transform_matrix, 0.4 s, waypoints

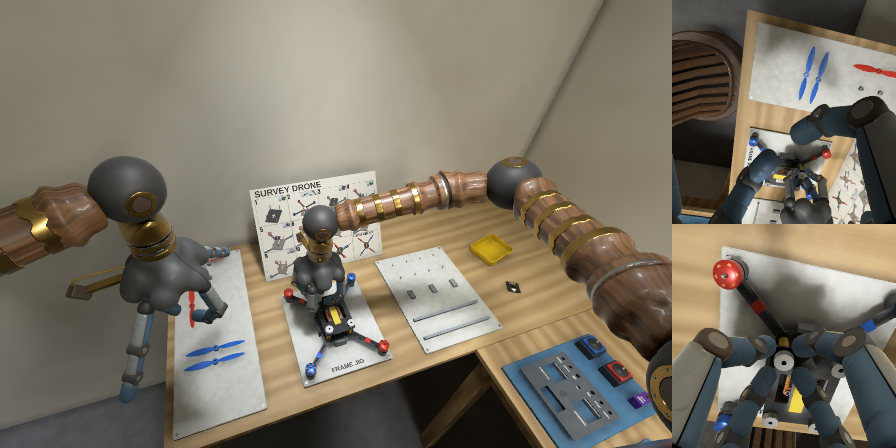R 614 3 87, 0 0 -100, -56 -83 0, 30, tips 0 -25 179, 25 0 178, 0 25 179, -25 0 179. L 495 293 320, 0 0 -100, 54 84 0, 24, tips 0 22 163, 145 0 159, 0 -22 163, -146 0 158. Base. Camera 116 170 852, 68 -28 -68, -33 -94 6
right matrix: 0.830 -0.558 -0.004 0.614 -0.558 -0.830 0.001 0.003 -0.004 0.001 -1.000 0.087; gripper: 0.030; thumb: 0.000 -0.025 0.179; index: 0.025 0.000 0.178; middle: 0.000 0.025 0.179; ring: -0.025 0.000 0.179
left matrix: -0.841 0.541 -0.002 0.495 0.541 0.841 0.003 0.293 0.003 0.002 -1.000 0.320; gripper: 0.024; thumb: 0.000 0.022 0.163; index: 0.145 0.000 0.159; middle: 0.000 -0.022 0.163; ring: -0.146 0.000 0.158
base: 0.000 0.000 0.000

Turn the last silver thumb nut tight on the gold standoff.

right matrix: 0.843 -0.538 -0.005 0.614 -0.538 -0.843 0.000 0.003 -0.005 0.003 -1.000 0.087; gripper: 0.020; thumb: 0.000 -0.019 0.179; index: 0.021 0.000 0.178; middle: 0.000 0.021 0.179; ring: -0.020 0.000 0.179
left matrix: -0.841 0.541 -0.002 0.495 0.541 0.841 0.004 0.293 0.004 0.002 -1.000 0.320; thumb: 0.000 0.023 0.163; index: 0.146 -0.001 0.158; middle: 0.000 -0.021 0.163
